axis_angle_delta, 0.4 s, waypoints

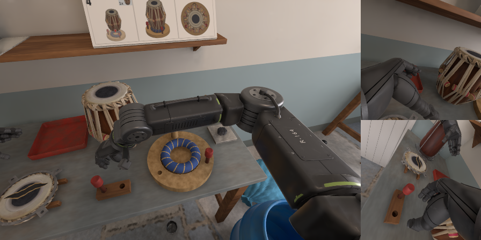R 414 112 871, 0 -1 -100, 35 94 -1, 48, tips 13 9 105, 17 69 105, 4 69 105, -10 70 102, -23 71 92. L 507 373 947, 14 -81 -57, -99 -17 0, 81, tips 12 11 103, 18 -87 105, 3 -89 106, -11 -90 102, -23 -88 86. Base. Head -14 43. Camera 134 -18 1284, 71 -18 -68, -24 -97 0

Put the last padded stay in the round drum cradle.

right position: -0.3 7.3 -1.5; rotation: 0.85 -0.13 -0.52 1.1; gripper: 4.8; thumb: 0.0 0.0 0.0; index: 0.1 0.0 0.1; middle: 0.0 0.0 0.0; ring: 0.0 0.0 0.0; little: 0.0 0.0 0.0
left position: 0.0 0.0 0.0; thumb: 0.0 0.0 0.0; index: 0.0 -0.2 0.0; middle: 0.0 0.0 0.0; little: 0.0 0.0 0.0
base: 0.0 0.0 0.0
